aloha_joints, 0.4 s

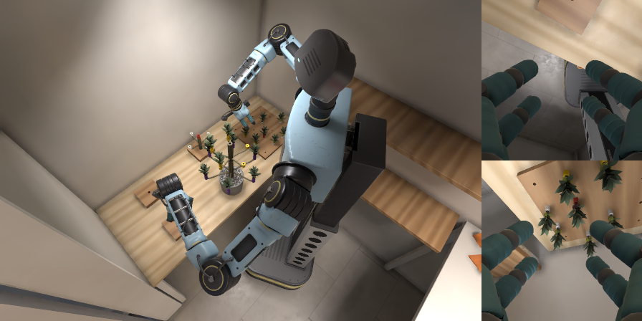R joints 98 55 -124 115 89 -87 106, 335 -288 247, -32 -29 -90, 68 -73 -1, 46, tips 19 -31 131, 19 31 131, -19 31 131, -19 -31 131. L joints 31 49 -41 110 57 -100 132, 431 244 244, 0 0 -100, 0 -100 0, 39, tips 19 28 131, 19 -28 131, -19 -28 131, -19 28 131. Torso joints 816. Base. Camera 101 551 1201, 17 -53 -83, -95 -31 1
[0.543, 0.853, -0.708, 1.928, 0.994, -1.742, 2.310, 0.35, 0.019, 0.028, 0.131, 0.019, -0.028, 0.131, -0.019, -0.028, 0.131, -0.019, 0.028, 0.131, 1.703, 0.953, -2.173, 2.008, 1.559, -1.513, 1.845, 0.41, 0.019, -0.031, 0.131, 0.019, 0.031, 0.131, -0.019, 0.031, 0.131, -0.019, -0.031, 0.131, 0.816, 0.000, 0.000, 0.000]

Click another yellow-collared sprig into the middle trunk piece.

[0.541, 0.853, -0.709, 1.927, 0.992, -1.739, 2.310, 0.35, 0.019, 0.028, 0.131, 0.019, -0.028, 0.132, -0.019, -0.028, 0.132, -0.019, 0.028, 0.131, 1.446, 0.869, -2.178, 1.855, 1.357, -1.355, 1.788, 0.42, 0.019, -0.031, 0.131, 0.019, 0.032, 0.131, -0.019, 0.031, 0.131, -0.019, -0.031, 0.131, 0.817, 0.000, 0.000, 0.000]
